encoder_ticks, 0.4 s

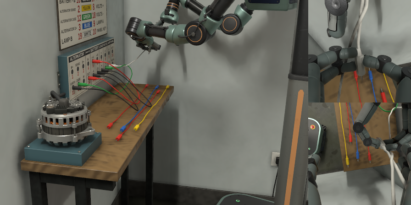R joints 31 -10 89 18 -113 -2, 569 -80 253, 7 43 -90, 96 22 18, 126, tips 0 -75 145, 12 73 146, -12 73 147. L joints 32 -10 61 50 -79 1, 620 -52 209, 15 -85 -50, -99 -9 -14, 5, tips 0 12 128, 12 -10 131, -12 -10 130. Torso joints 819. Base. Camera -295 1537 501, 47 -83 -30, -87 -49 1
2403,1934,3061,2253,764,2023,126,0,-75,145,12,73,146,-12,73,147,2416,1936,2744,2619,1147,2063,5,0,12,128,12,-10,131,-12,-10,130,819,0,0,2048

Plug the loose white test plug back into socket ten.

2405,1938,3058,2256,768,2024,126,0,-75,145,12,74,146,-12,74,146,2421,1937,2731,2622,1152,2059,0,0,-4,118,12,5,122,-12,3,122,819,-1,1,2049
